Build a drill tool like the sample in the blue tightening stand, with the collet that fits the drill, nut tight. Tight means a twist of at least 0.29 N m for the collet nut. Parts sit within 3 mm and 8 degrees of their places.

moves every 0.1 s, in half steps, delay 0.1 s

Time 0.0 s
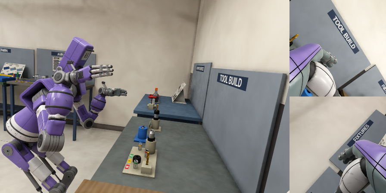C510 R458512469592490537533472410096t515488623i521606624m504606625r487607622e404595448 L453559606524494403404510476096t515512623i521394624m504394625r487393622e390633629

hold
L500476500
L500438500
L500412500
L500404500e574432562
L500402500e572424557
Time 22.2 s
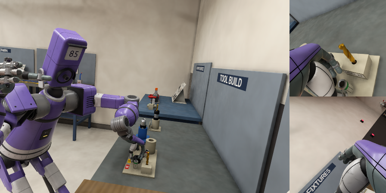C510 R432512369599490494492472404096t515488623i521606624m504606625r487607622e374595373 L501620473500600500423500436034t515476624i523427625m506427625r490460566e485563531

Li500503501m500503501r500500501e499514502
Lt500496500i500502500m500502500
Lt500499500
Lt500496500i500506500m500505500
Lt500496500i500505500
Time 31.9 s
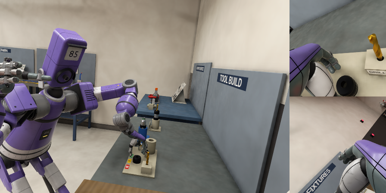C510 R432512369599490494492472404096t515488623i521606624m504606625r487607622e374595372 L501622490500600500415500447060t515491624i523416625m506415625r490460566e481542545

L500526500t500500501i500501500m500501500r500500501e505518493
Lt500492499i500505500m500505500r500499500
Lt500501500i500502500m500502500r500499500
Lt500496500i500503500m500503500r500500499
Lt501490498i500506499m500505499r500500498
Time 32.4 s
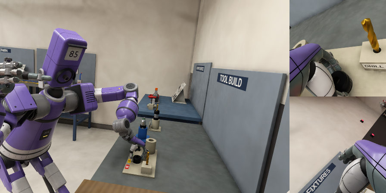C510 R432512369599490494492472404096t515488623i521606624m504606625r487607622e374595372 L502628490500600500415500447044t515481624i523422625m506421625r490459565e482546543

Lt502478496i499512499m500511498r500500497
Lt502476494i499513498m500512497r500500497
Lt501477494i499513498m500512497r500500497
Lt501477494i499514498m500513497r500500497
hold
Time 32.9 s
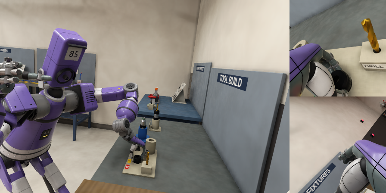C510 R432512369599490494492472404096t515488623i521606624m504606625r487607622e374595372 L502628490500600500415500447037t516477624i523425625m506425625r490459562e482546543

Lt502476493m500512497r500499497
Li499512497
L499498502500498500500
L500480506500486500500r500499498
L501460513498468499500
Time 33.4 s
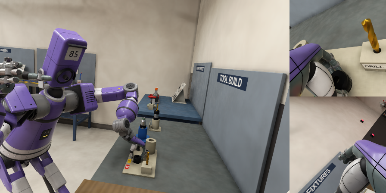C510 R432512369599490494492472404096t515488623i521606624m504606625r487607622e374595372 L502628490500600500415500447037t515478624i524426625m506425625r490458558e482546543

L503444529499440497500
L504442549500416500500
L505446558502402501500e496490511
L507454559502400501500e497498514
L505460558502400501500e494490515
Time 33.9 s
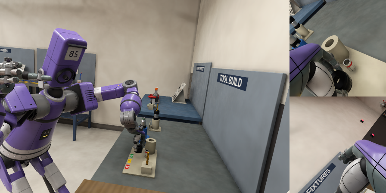C510 R432512369599490494492472404096t515488623i521606624m504606625r487607622e374595372 L502616500501600499458500409037t515478624i524426625m506425625r490457557e481541545

L505462556500400500500e490482520
L505464556500398500500e488478519
L505468556502398501500e487478523
L504468553502398501500e485486531
L505470552500400500500e483486536
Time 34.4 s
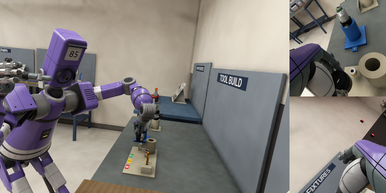C510 R432512369599490494492472404096t515488623i521606624m504606625r487607622e374595372 L503606514501600500547500412037t515478624i524426625m506425625r490457557e478537550

L504470553500398500500
L504470553500400500500e481510559
L504474553499400502500e477522568
L504474553500398500500
L504474553500398500500
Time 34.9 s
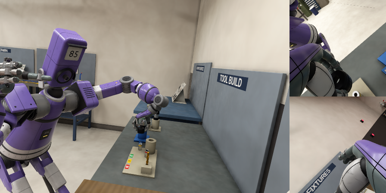C510 R432512369599490494492472404096t515488623i521606624m504606625r487607622e374595372 L504599528500600500599500483037t515478624i524426625m506425625r490457557e473538564

L504474553500400500500
L504474555500400500500t503476493r500499499
L504474555500400500500
L503476557500398500500
L503476557499402502500
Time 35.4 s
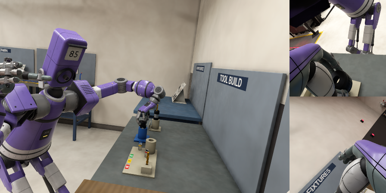C510 R432512369599490494492472404096t515488623i521606624m504606625r487607622e374595372 L505592542501600500573499568037t516478624i524426625m506425625r490457556e459544584

L504476560499400502500
L505476562500398500500e445616545
L505478567502398501500
L505480573501398503500
L506484571499404502500
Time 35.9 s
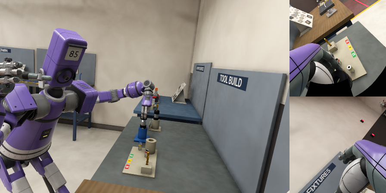C510 R432512369599490494492472404096t515488623i521606624m504606625r487607622e374595372 L506586558501600500492500600037t516477624i524426625m506425625r490456556e444569598

L505494569500414500500
L503510551502436501500
L502522527502462501500
L503518510502484501500
hold
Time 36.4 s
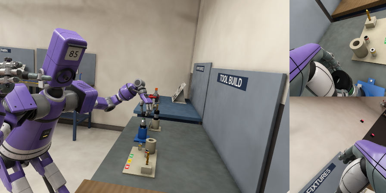C510 R432512369599490494492472404096t515488623i521606624m504606625r487607622e374595372 L507587573500600499433501574037t516477624i524426625m506425625r490456556e436584598

hold
hold
L498502499
L497506501
L496508500
L496508500
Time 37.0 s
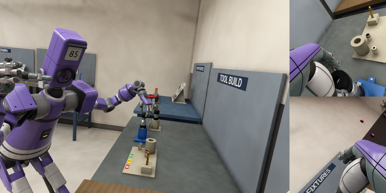C510 R432512369599490494492472404096t515488623i521606624m504606625r487607622e374595372 L507589573500600500431500573037t516477624i524426625m506425625r490456556e436585598

L497510501
L499512502
L500512500
L500510500
L500510500
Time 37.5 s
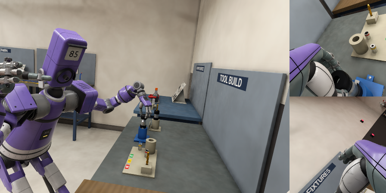C510 R432512369599490494492472404096t515488623i521606624m504606625r487607622e374595372 L507591573500600500431500573037t516477624i524426625m506425625r490456556e435587598

L500510500
L500512500
L500508500
hold
hold
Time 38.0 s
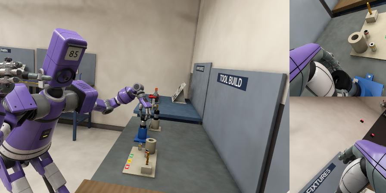C510 R432512369599490494492472404096t515488623i521606624m504606625r487607622e374595372 L507594573500600500431500573037t516478624i524426625m506425625r490456556e434589598

L500502500500512500500
L500504500500550500500t502477494i498512498m500511497
L500502500500588500500
L500502500500606500500
L501502498502610501500t501478494m500510497
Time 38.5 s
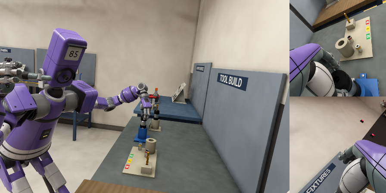C510 R432512369599490494492472404096t515488623i521606624m504606625r487607622e374595372 L507594573500600500467500594037t516477624i523426625m506425625r490456556e437583598

L498502499502608501500
L497502501499608502500
L499500502499606502500
L500502500502604501500i499511498
L501502498502608501500t502478494
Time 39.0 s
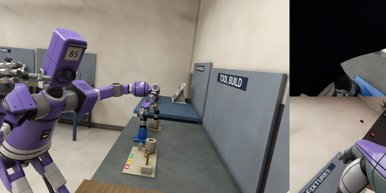C510 R432512369599490494492472404096t515488623i521606624m504606625r487607622e374595372 L507594573500600500558500581037t516478624i523426625m506426625r490456556e451553593

L498502499500610500500
L498502499500608500500
L497500501502610501500
L497502501502608501500
L497502501502608501500
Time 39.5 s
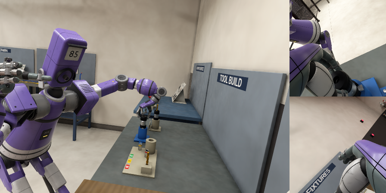C510 R432512369599490494492472404096t515488623i521606624m504606625r487607622e374595372 L507594573500600501600500498037t516478624i523427625m506426625r490456556e462537579

L499502504502608501500
L499502504502608501500
L499502504500608500500
L499502504500606500500
L499502504500608500500
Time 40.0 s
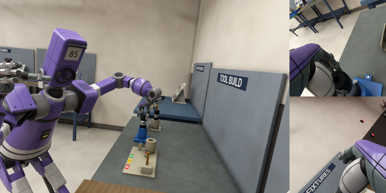C510 R432512369599490494492472404096t515488623i521606624m504606625r487607622e374595372 L507594573501600500556500417037t516479624i523427625m506427625r490456556e457534583

L499502502502608501500t501477494i499509498m500508498
L500502500503608499500
L503502499503610499500
L503504499501602498500
L499502502501564498500t499477494m500507498
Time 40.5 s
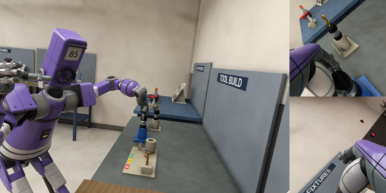C510 R432512369599490494492472404096t515488623i521606624m504606625r487607622e374595372 L507594573500600501465501406037t517479624i523427625m506427625r490456556e442542596

L499502502500524500500
hold
hold
Le498484495
L499500502500500500500t498484497i499507499m500505499e500500500
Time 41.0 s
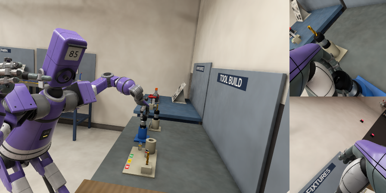C510 R432512369599490494492472404096t515488623i521606624m504606625r487607622e374595372 L507594573500600501448500415037t517479624i523427625m506427625r490456556e434537598

Lt499495500i500502500m500502500
L502502501499500497500t500501500i500499500m500499500
Lt500501500
Lt500501500i500498500m500497500
Lt499501500i500497500m500497500
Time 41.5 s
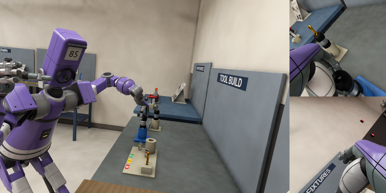C510 R432512369599490494492472404096t515488623i521606624m504606625r487607622e374595372 L506594574500600501448500415042t518483625i524425625m506426625r490456556e434537598

Lt498505500i500494500m500493500r500501502
Lt497507499i500493500m500494500r500502506
Lm500495500r500503506
L501500496t498503500r500502507
Lt499500500r500501505
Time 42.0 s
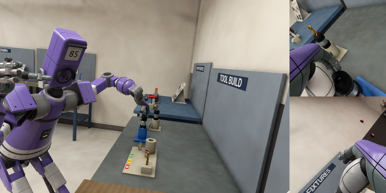C510 R432512369599490494492472404096t515488623i521606624m504606625r487607622e374595372 L507594573500600500448500415056t516490624i524418625m506418625r490459561e434537598

L503500499
hold
Lr500500501
Lt500499500i500501500
L498486499t500493500i500506500m500506500
L498466499t500489500i500511500m500511500
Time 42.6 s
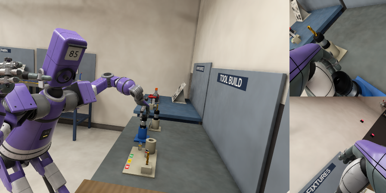C510 R432512369599490494492472404096t515488623i521606624m504606625r487607622e374595372 L507594573500600500448500415056t515489624i524418625m506418625r490460566e434537598

L501454487501502496500t500493500i500503500m500503500r500500499
L505458467502506494500t500500501i500501500m500501500r500500501
L514468439504510489500t500497500i500503500m500503500r500500501
L523478416506512479500i500504500m500503500r500500501e545492475
L530488404508514469500t501487498i499508499m500507499r500500497e547470463
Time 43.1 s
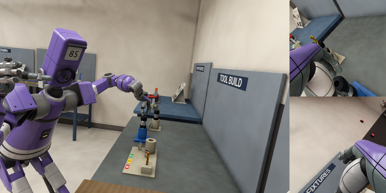C510 R432512369599490494492472404096t515488623i521606624m504606625r487607622e374595372 L509584565507600502444506417040t515481625i524426625m506426625r490460567e437537597

L533494397508516464500t500499500i500501500m500501500r500500499
L535500398503516467500t501492498i500505499m500505499r500500498
L536504394499518470500t500504501i500498501m500499501r500500501
L533506390496520479500i500499500r500500501
L526508388496520490500t499505501e552466424
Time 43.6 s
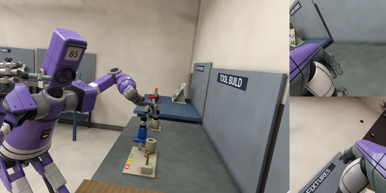C510 R432512369599490494492472404096t515488623i521606624m504606625r487607622e374595372 L519583538535594504438527427029t516474624i523430625m506430625r490460565e451527583

L517508384495520496500m500499500e548472422
L508510385494520498500e542476422
L497512384495520502500
L487514387495520507500e535494428
L482516389498520514500e542518439
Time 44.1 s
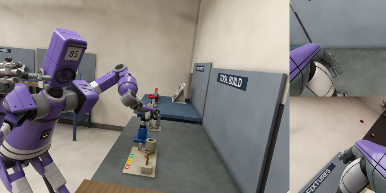C510 R432512369599490494492472404096t515488623i521606624m504606625r487607622e374595372 L522586508536593495426525437034t515478624i523429625m506428625r490460566e463519562

L479518397503520525500e547534443
L480520404509518532500e547542441
L482522406510516534500e545544432
L486528412511514532500e537542429
L492532417509514525500e534548427
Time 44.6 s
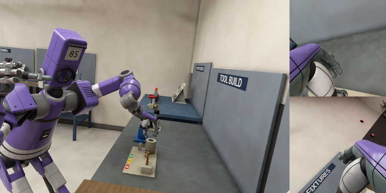C510 R432512369599490494492472404096t515488623i521606624m504606625r487607622e374595372 L516591482512599496414508450034t515478624i523429625m506428625r490460566e475526545

L497538432506510517500e534568442
L500542457503506510500e529574464
L500538483501504503500e518554488
L500522496e507524499
Le502506501
